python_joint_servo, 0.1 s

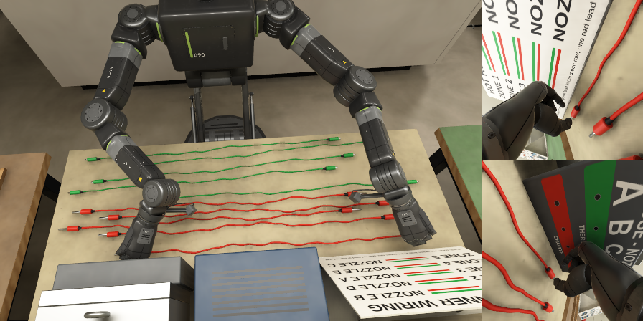R joints 81 19 -75 61 21 -85 28, 691 -248 42, -1 -66 -75, 100 -2 0, 14, tips 15 27 124, 15 67 126, 6 44 75, -10 40 66, -22 39 60. L joints 77 42 -62 48 29 -55 -2, 693 553 42, 2 66 -75, -100 3 0, 14, tips 15 -26 125, 15 -67 125, 6 -44 74, -10 -40 66, -21 -39 60. Torso joints 245. Base. Camera 881 63 887, -47 1 -88, 6 100 -2
right.servo_j([1.413, 0.332, -1.311, 1.071, 0.362, -1.489, 0.488])
right.gripper.move(0.014)
right.move_thumb(0.015, 0.027, 0.124)
right.move_index(0.015, 0.067, 0.126)
right.move_middle(0.006, 0.044, 0.075)
right.move_ring(-0.010, 0.040, 0.066)
right.move_little(-0.022, 0.039, 0.060)
left.servo_j([1.344, 0.732, -1.078, 0.831, 0.507, -0.966, -0.031])
left.gripper.move(0.014)
left.move_thumb(0.015, -0.026, 0.125)
left.move_index(0.015, -0.067, 0.125)
left.move_middle(0.006, -0.044, 0.074)
left.move_ring(-0.010, -0.040, 0.066)
left.move_little(-0.021, -0.039, 0.060)
torso.move(0.245)
base.move(0.000, 0.000, 0.000)

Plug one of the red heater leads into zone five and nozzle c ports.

right.servo_j([1.389, 0.322, -1.358, 1.049, 0.328, -1.469, 0.499])
right.move_index(0.015, 0.068, 0.125)
right.move_little(-0.021, 0.039, 0.060)
left.servo_j([1.309, 0.708, -1.103, 0.801, 0.420, -0.930, 0.039])
left.gripper.move(0.015)
left.move_ring(-0.010, -0.040, 0.065)
